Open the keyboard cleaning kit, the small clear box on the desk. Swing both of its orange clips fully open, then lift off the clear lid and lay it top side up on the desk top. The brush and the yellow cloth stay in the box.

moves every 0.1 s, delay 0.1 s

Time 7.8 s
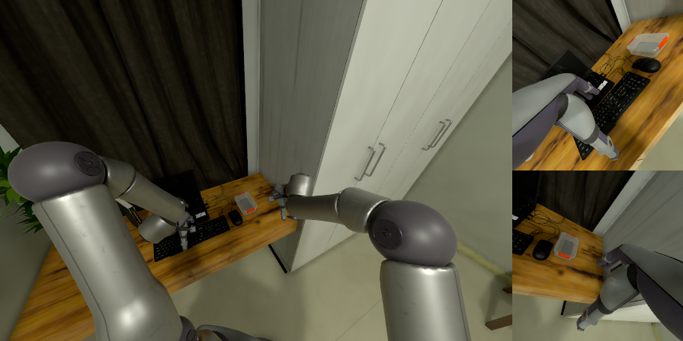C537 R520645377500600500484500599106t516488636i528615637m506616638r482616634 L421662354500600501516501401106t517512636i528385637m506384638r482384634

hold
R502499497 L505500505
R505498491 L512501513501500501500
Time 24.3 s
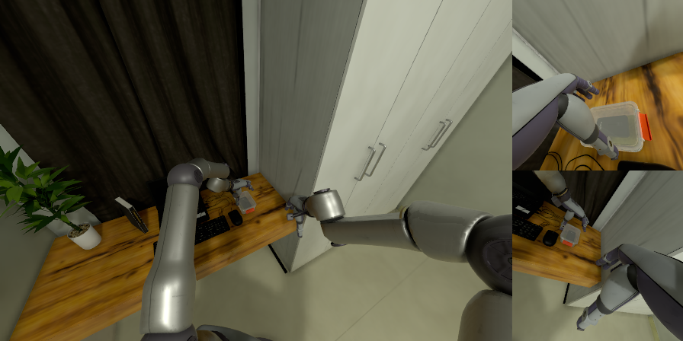C537 R531640354500600500484500599106t516488636i528615637m506616638r482616634 L476678425515598511440518422106t517512636i528385637m506384638r482384634

L502499499498516506500
L502499499497516507500
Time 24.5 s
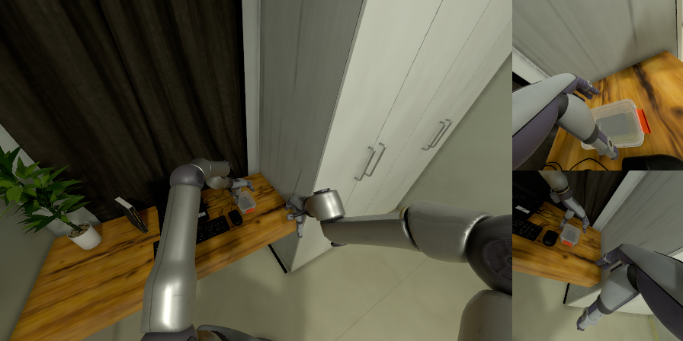C537 R531640354500600500484500599106t516488636i528615637m505616638r482616634 L476678425513599508430515430106t517512636i528385637m506384638r482384634

L502499499497514507500
L501500499497511507500
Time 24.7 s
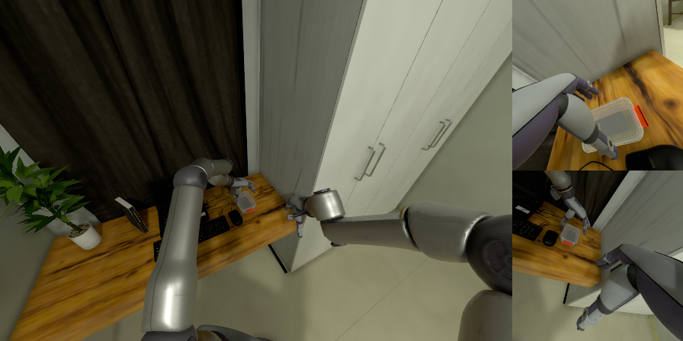C537 R531640354500600500484500599106t516488636i528615637m506616638r482616634 L477677425509600504421509439106t517512636i528385637m506384638r482384634

L501500500498508506500
L502500500499505504500
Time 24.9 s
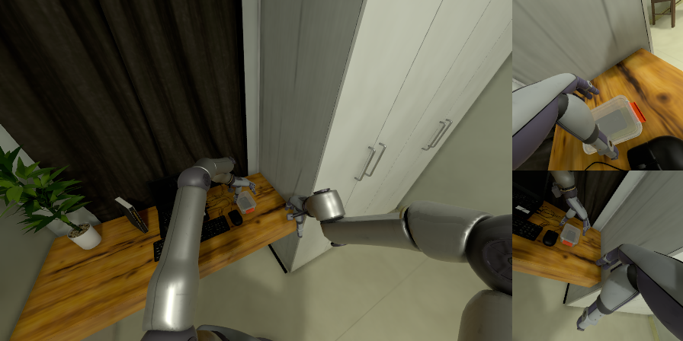C537 R531640354500600500484500599106t516488636i528615637m506616638r482616634 L477677424504600501416504446106t517512636i528385637m505384638r482384634

hold
L500499500500501501500
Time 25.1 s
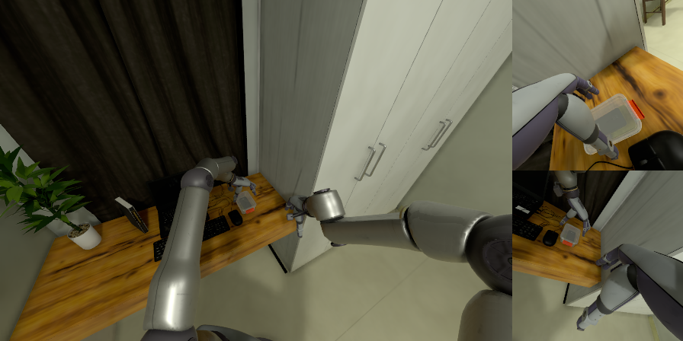C537 R531640354500600500484500599106t516488636i528615637m506616638r482616634 L477678424501600500414501450106t517512636i528385637m505384638r482384634

hold
hold
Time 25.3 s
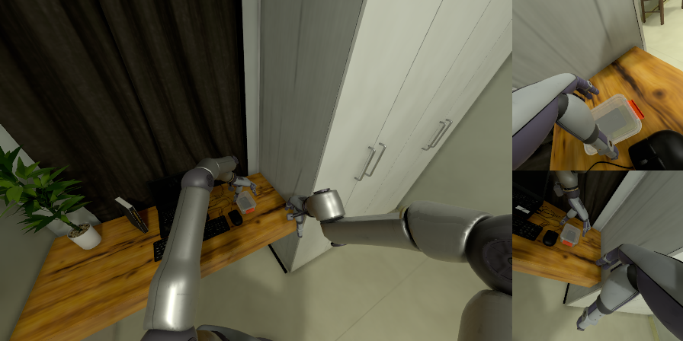C537 R531640354500600500484500599106t516488636i528615637m506616638r482616634 L477677424500600500413500450106t517512636i528385637m506384638r482384634

hold
L499506502500502500500
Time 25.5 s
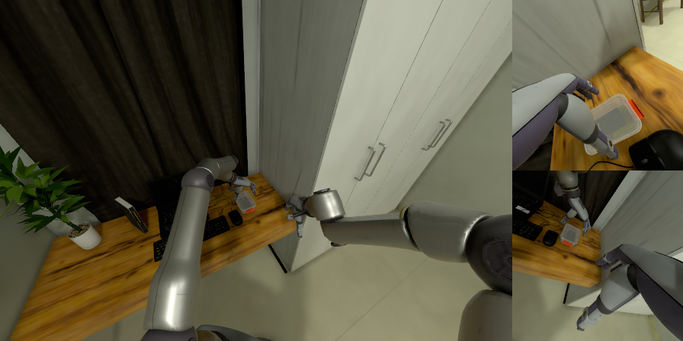C537 R531640354500600500484500599106t516488636i528615637m505616638r482616634 L477677424500600500413500450106t517512636i528385637m506384638r482384634

L498512505500503500500
L498517505
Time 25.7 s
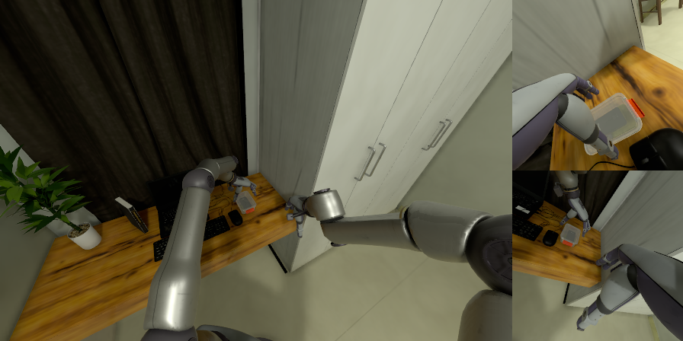C537 R531640355500600500484500599106t516488636i528615637m505616638r482616634 L477680425500600500412500453106t517512636i528385637m505384638r482384634

L499516503500502499500
L499514501
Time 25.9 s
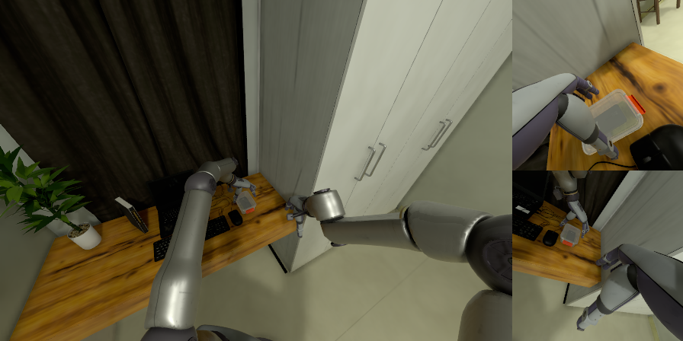C537 R531640354500600500484500599106t516488636i528615637m505616638r482616634 L476683426500600500411500454106t517512636i528385637m506384638r482384634

L499511501500500500500
L500506501
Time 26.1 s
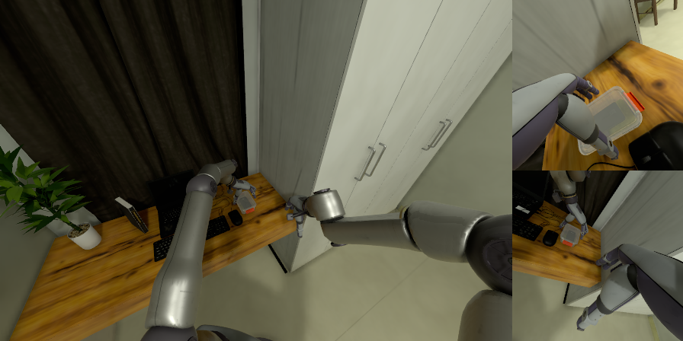C537 R531640354500600500484500599106t516488636i528615637m505616638r482616634 L476685426500600500411500454106t517512636i528385637m505384638r482384634

hold
hold
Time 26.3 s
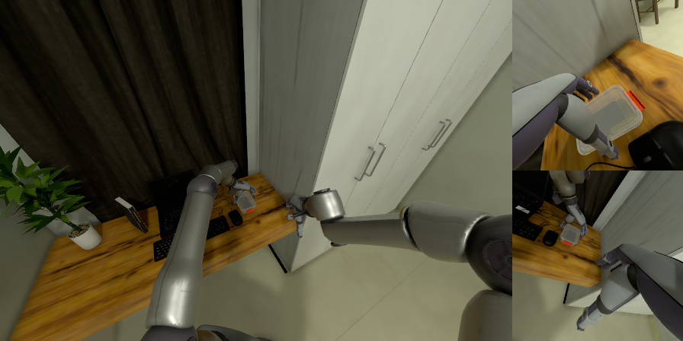C537 R531640354500600500484500599106t516488636i528615637m505616638r482616634 L476686426500600500411500454106t517512636i528385637m506384638r482384634

Lt500498501i499506501m500503500r500503500
Lt500496501i499508501m500505500r500505500
Lt500495501i499508501m500505500
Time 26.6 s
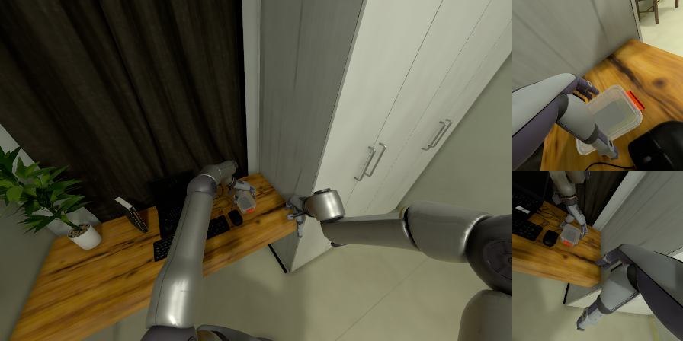C537 R531640354500600500484500599106t516488636i528615637m506616638r482616634 L476686426500600500411500454106t517512636i528386637m506384638r482385634

Lt500495501i499506500m500505500r500505500
Li500505500m500505500r500505500
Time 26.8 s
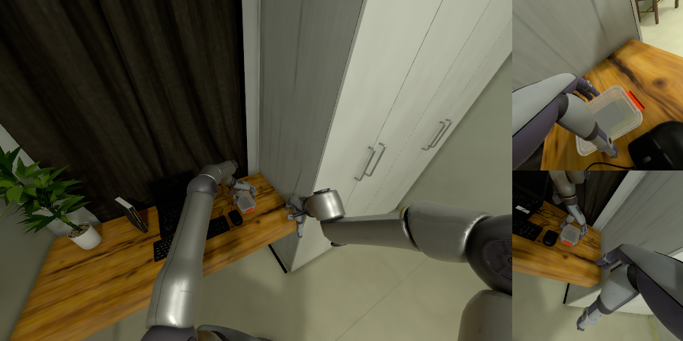C537 R531640354500600500484500599106t516488636i528615637m505616638r482616634 L476686426500600500411500454102t517509637i528392638m506388638r483388634

Lt500499500i500499500m500505500r500505500
Lt500503500i500499500m500505500r500505500
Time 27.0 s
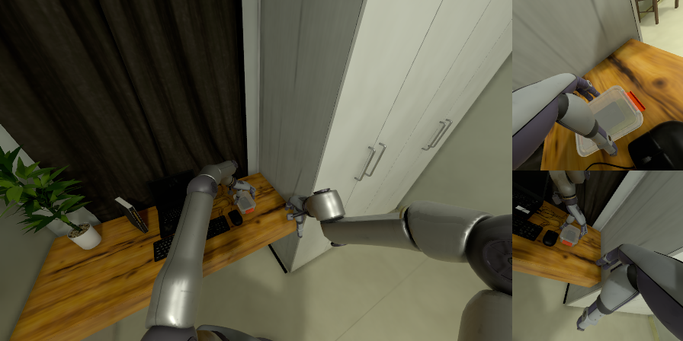C537 R531640354500600500484500599106t516488636i528615637m505616638r482616634 L476686426500600500411500454099t517508637i528394638m505391638r483391634

Lm500505500r500505500
Lm500505500r500505500
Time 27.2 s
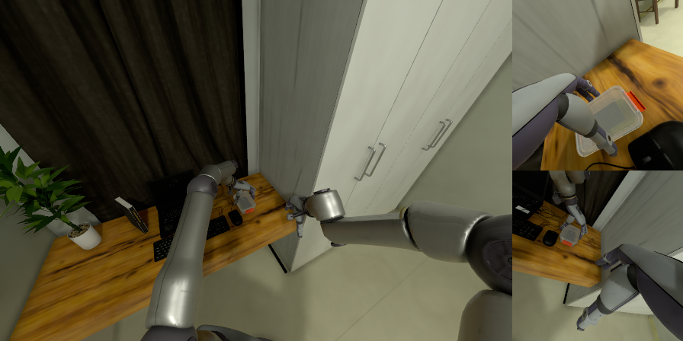C537 R531640354500600500484500599106t516488636i528615637m505616638r482616634 L476686426500600500411500454098t517508637i528393638m506394638r483394634

Lt500498501i500503501m500501500
Lt500491502i500506501m500501500r500503500
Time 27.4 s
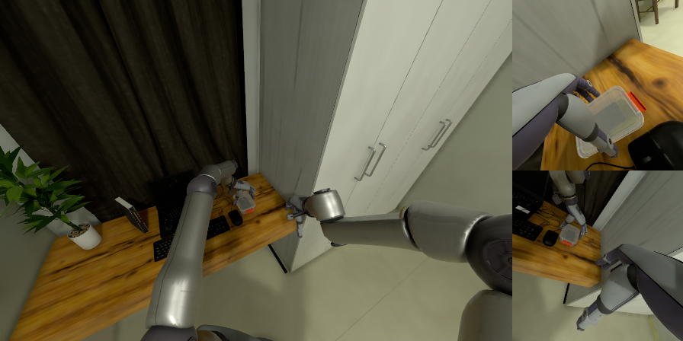C537 R531640354500600500484500599106t516488636i528615637m505616638r482616634 L476686426500600500411500454099t517510636i528393638m506396638r484397634

Lt500486503i499508501m500502500
hold
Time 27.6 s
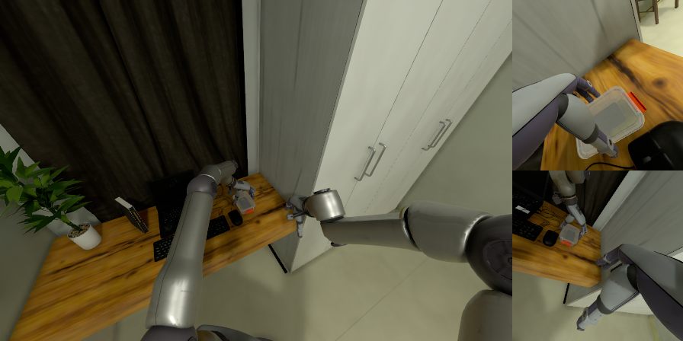C537 R531640354500600500484500599106t516488636i528615637m506616638r482616634 L476686426500600500411500454097t517509637i527396639m505396638r484398634

Lt499486503i499508501m500505500r500503500
hold
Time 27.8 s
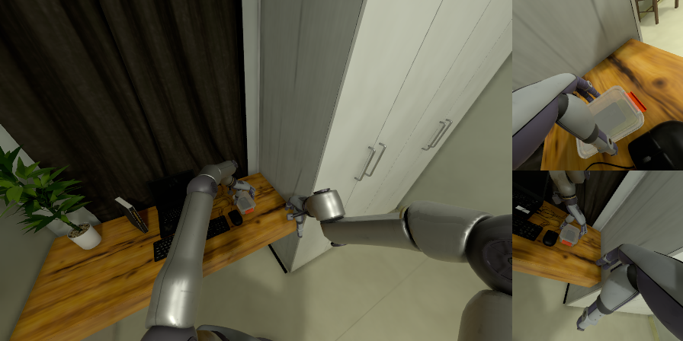C537 R531640354500600500484500599106t516488636i528615637m506616638r482616634 L476686426500600500411500454095t517507637i527397638m506396638r484397634

hold
L500492500
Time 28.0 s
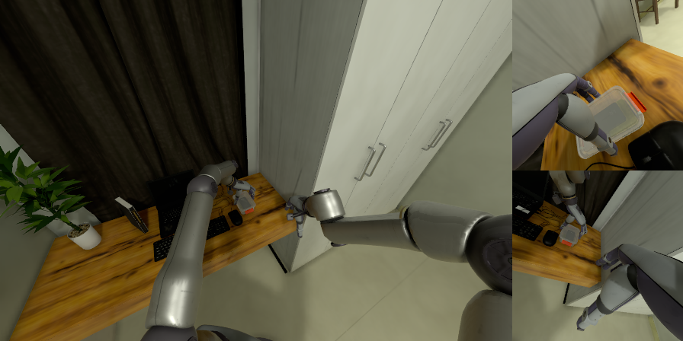C537 R531640354500600500484500599106t516488636i528615637m506616638r482616634 L476686426500600500411500454094t517508637i527397639m506397638r484398634

L500484500i500507500
L500479500
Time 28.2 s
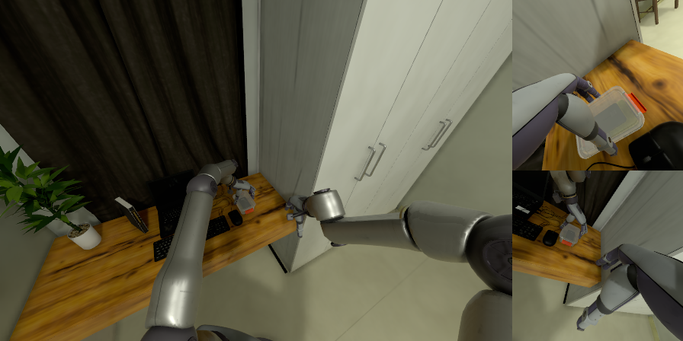C537 R531640354500600500484500599106t516488636i528615637m506616638r482616634 L476684426500600500411500454094t517508637i527397639m505397638r484398634

L500481500
L500488500
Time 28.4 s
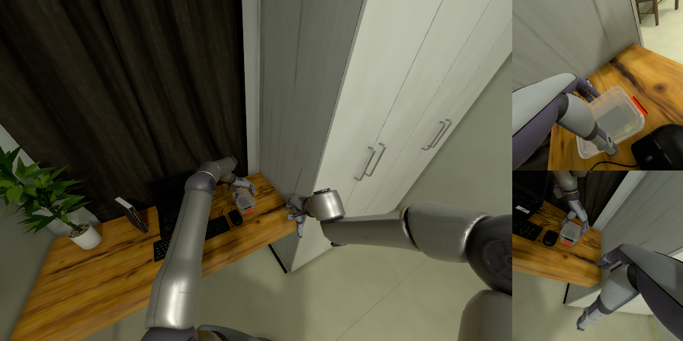C537 R531640354500600500484500599106t516488636i528615637m506616638r482616634 L476680426500600500411500454094t517508637i527397638m506397638r484398634

hold
hold
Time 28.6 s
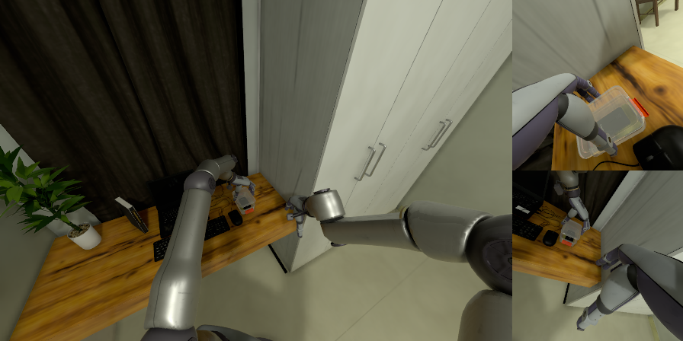C537 R531640354500600500484500599106t516488636i528615637m506616638r482616634 L476678426500600500411500454094t517508637i527397638m506397638r484398634

L508500497500502500500
L518500494500504500500
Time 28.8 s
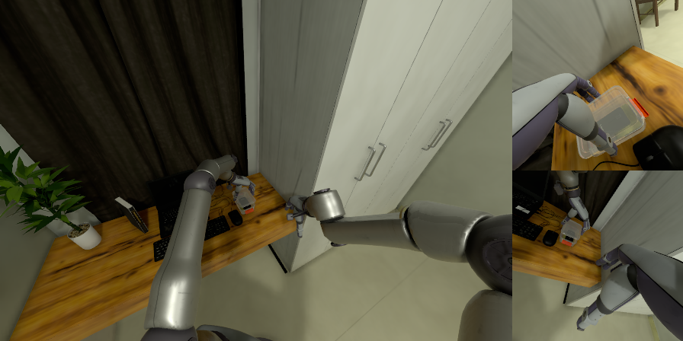C537 R531640354500600500484500599106t516488636i528615637m506616638r482616634 L477678426500600500411500455094t517508637i527397638m505397638r484398634

L528499492500505500500
L533500490500506500500
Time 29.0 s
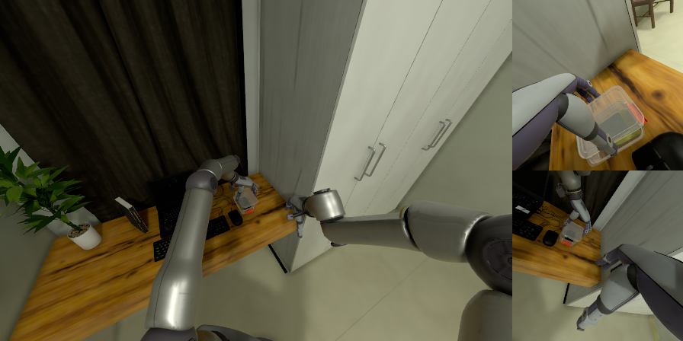C537 R531640354500600500484500599106t516488636i528615637m505616638r482616634 L481678424500600500410500457094t517508637i527397638m505397638r484398634

L539500487500507500500
L542500486500508500500
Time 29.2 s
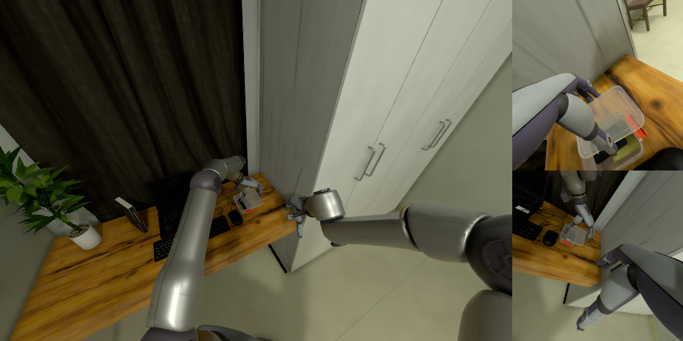C537 R531640354500600500484500599106t516488636i528615637m505616638r482616634 L489678422500600500408500461094t517508637i527397638m506397638r484398634

L543500485500509500500
L542502486500508500500t501487503
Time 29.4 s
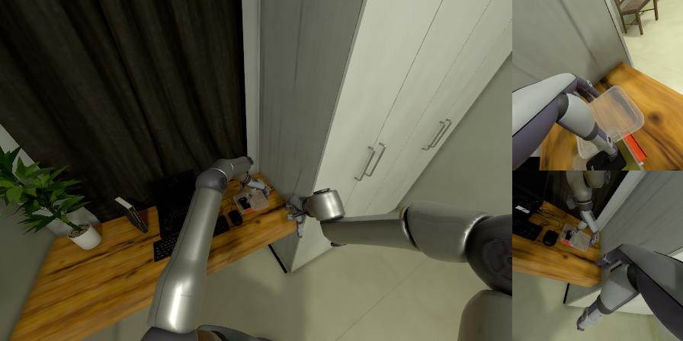C537 R531640354500600500484500599106t516488636i528615637m506616638r482616634 L498678419500600500406500467094t517508637i527397638m505397638r484398634

L538510488500507500500
L531521490500505499500
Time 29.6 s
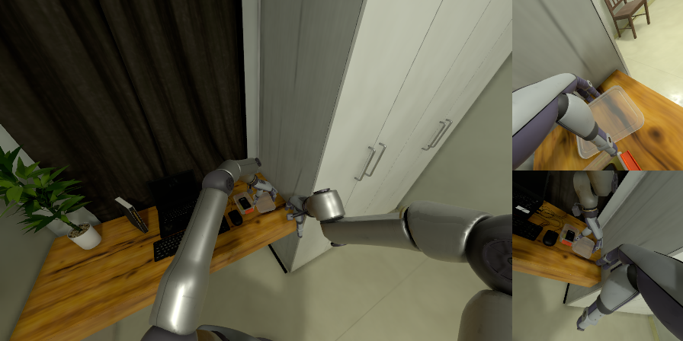C537 R531640354500600500484500599106t516488636i528615637m506616638r482616634 L507678416500600500404500473094t517508637i527397638m506397638r484398634

L520528493500503499500
L511529496
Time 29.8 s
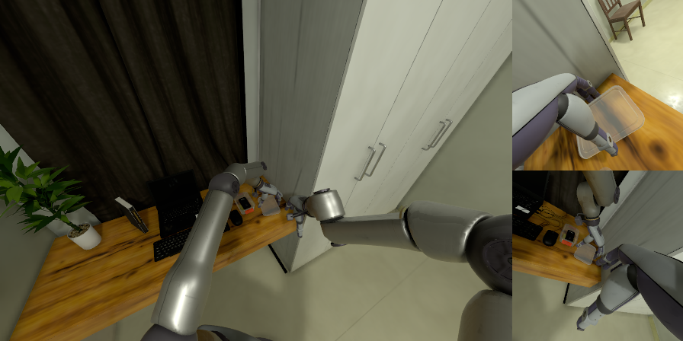C537 R531640354500600500484500599106t516488636i528615637m505616638r482616634 L514684414500600500403500476094t517508637i527397638m506397638r484398634

L505524498
L503517499
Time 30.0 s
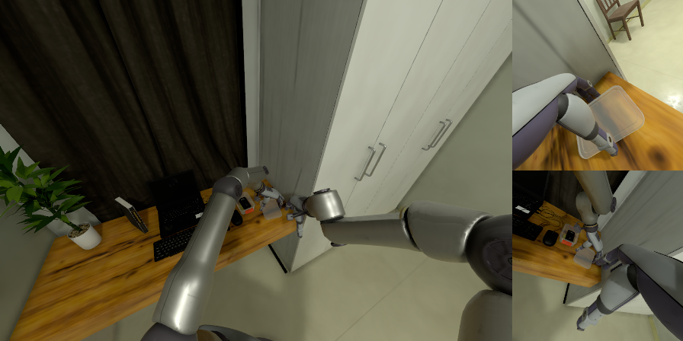C537 R531640354500600500484500599106t516488636i528615637m506616638r482616634 L515690413500600500403500477094t517508637i527397638m505397638r484398634

L501508500
hold
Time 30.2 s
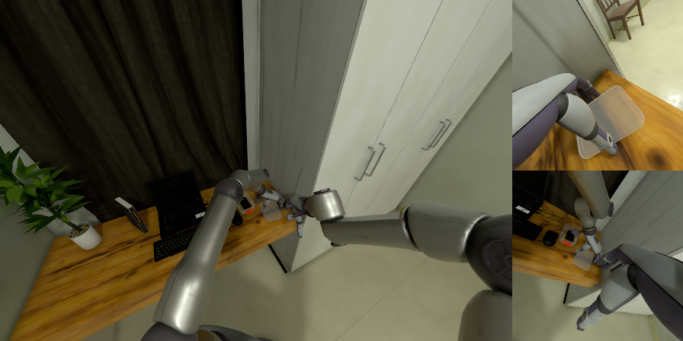C537 R531640354500600500484500599106t516488636i528615637m505616638r482616634 L516693413500600500403500477094t517508637i527397638m505397638r484398634

hold
L500500500t499487503r500503500
hold
